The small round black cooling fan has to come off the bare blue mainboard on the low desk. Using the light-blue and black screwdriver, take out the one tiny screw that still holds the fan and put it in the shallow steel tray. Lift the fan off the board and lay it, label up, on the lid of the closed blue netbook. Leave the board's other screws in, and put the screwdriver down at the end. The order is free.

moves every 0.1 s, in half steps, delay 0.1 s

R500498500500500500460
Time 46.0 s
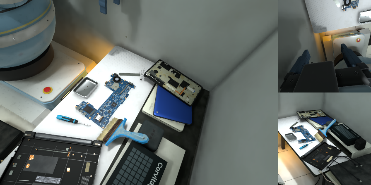C556 R484585414500600500456500410094e499416407

R496500487500500500460
R488506468500498500460
R481514440500496500460
R474522417500494500460
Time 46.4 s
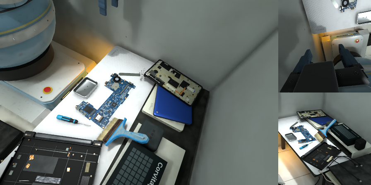C556 R483586410500600500457500410076e500417403

R470526399500494500462
R466528392500494500500
R464528388500494500500
R464528388500494500500
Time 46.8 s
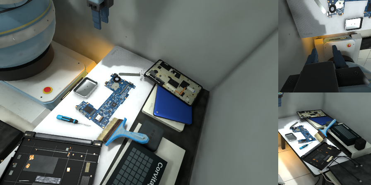C556 R476592388500600500461500408040e504425382

R464528388499494498500
R464528388498494496500
R460530388497494495500
R458530389497494490500
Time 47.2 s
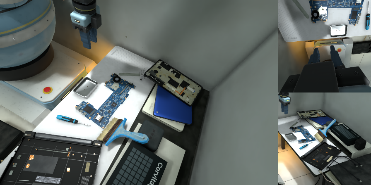C556 R469599364501600500465500406034e501433356

R455530393494494483500
R450528395492494479500
R447528399491494473500
R443528399490494467500
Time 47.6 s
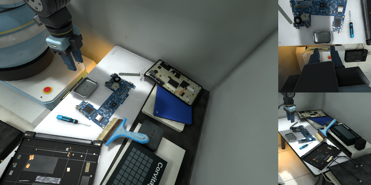C556 R459606342514599496470501405034e492444330

R439528405488494459500
R436526411487494455500
R436522420486494453500
R441518431486494453500e370592397
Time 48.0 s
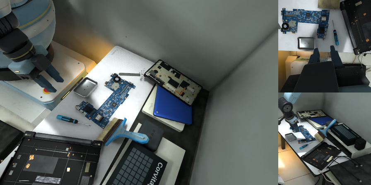C556 R446612322542590490474501403034e471460300

R451512446489496461500
R463508462492498470500
R478504478496498482500
R491500491498500492500
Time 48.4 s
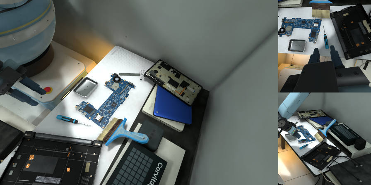C556 R437615311564575485477500403034e445477282

hold
hold
R500498500
hold
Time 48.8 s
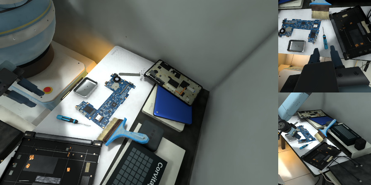C556 R436615311565574485477500403034e444478282

hold
R502496499
hold
hold
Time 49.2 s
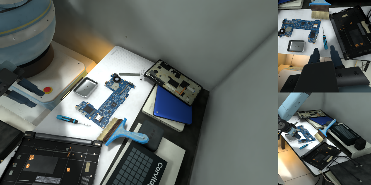C556 R437615311565574485477500403034e444478282

R500500500499500498500
R504506500497500490500
R511514499494500479500
R518524496491500464500
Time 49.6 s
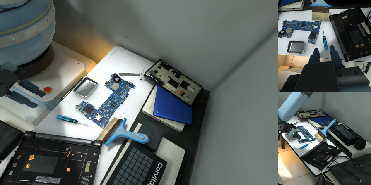C556 R438616311569571484477500403034e443479281

R524532495488498454500
R527536496488498450500
R527536496488500445500
R525536496488500444500e394622499
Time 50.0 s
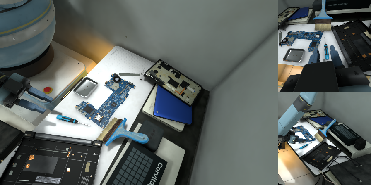C556 R443623310588544480478500402034e429499277

R523538497487500446500e369618505
R519540497488502453500e364610514
R514544497492500462500e380602524
R508542498495500476500e426576526
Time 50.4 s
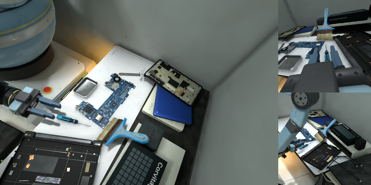C556 R448632309597508477477500403034e405523278

R502536499497500490500
R500522500
hold
hold
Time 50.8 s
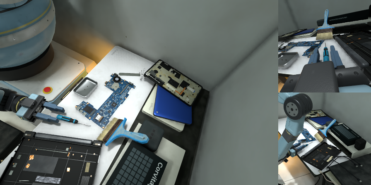C556 R448639309597500478478500403034e395535282

hold
R500500500
R500504500
R500506500
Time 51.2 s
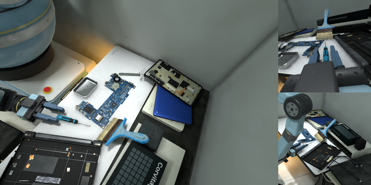C556 R448639309597500477477500403034e395535282

R500506500
R500508500
R500508500
R498508501
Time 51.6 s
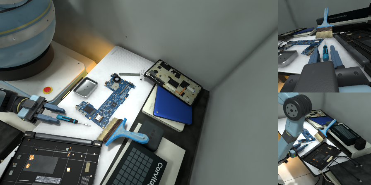C556 R448641309597500478478500403034e395537283

R498508501
R500508500
R500508500
R500506500
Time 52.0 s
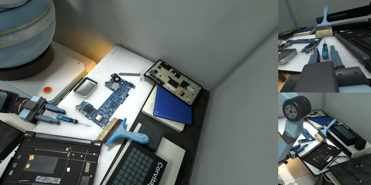C556 R448643309597500477477500403034e395539284

R500506500
R500498500
hold
hold
